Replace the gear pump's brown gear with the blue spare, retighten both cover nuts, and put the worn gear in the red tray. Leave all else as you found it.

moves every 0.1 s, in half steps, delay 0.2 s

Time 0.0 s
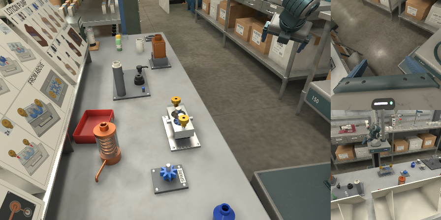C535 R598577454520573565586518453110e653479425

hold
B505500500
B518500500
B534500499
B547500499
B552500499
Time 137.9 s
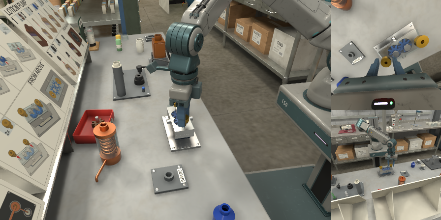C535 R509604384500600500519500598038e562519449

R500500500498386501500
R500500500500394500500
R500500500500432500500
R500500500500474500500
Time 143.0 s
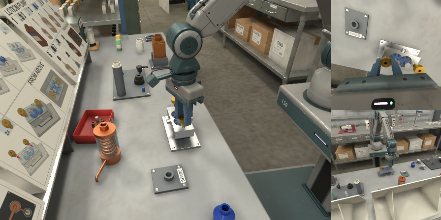C535 R509605384500600500448501585029e580498404

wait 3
R500496500500500500510
R500496500500500500509
hold
hold
R500502500501476502500e496498512
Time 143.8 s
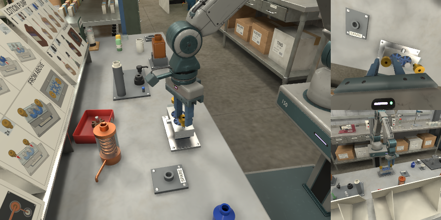C535 R509604384500600499448501585038e580498404

R500502500500430500500
R501500502500398500500
R501500502499386498500
R502500499499386498500
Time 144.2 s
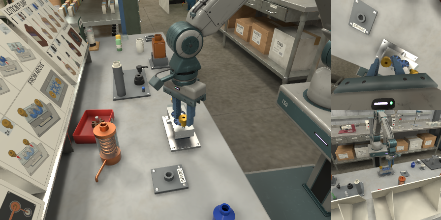C535 R509605384500600500424500565038e579498406

R500500500499386498500
R500500500500386500500
R500500500500384500500e489506535
R500500500500384500500
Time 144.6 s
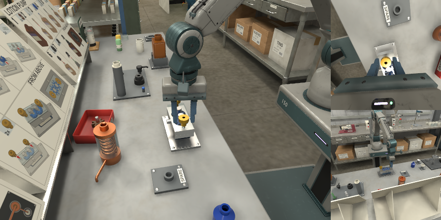C535 R509605384500600500401500488038e577498412

R498500501499386498500
R500500500499386498500
R500500500499386498500
R501500502500386500500e487512536
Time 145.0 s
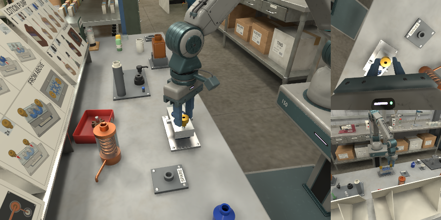C535 R509605384500600500451500413038e574500420

R500500500500386500500
R500500500500386500500
R500500500499386498500
R500500500499386498500
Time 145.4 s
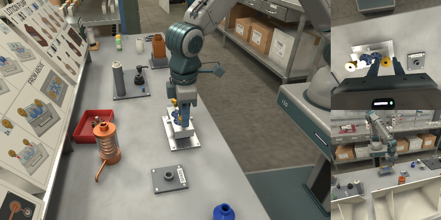C535 R509605384500600500521500402038e573502426

R498500501500386500500e482522539
R500500500500384500500
R500500500500384500500
R502502499499386498500
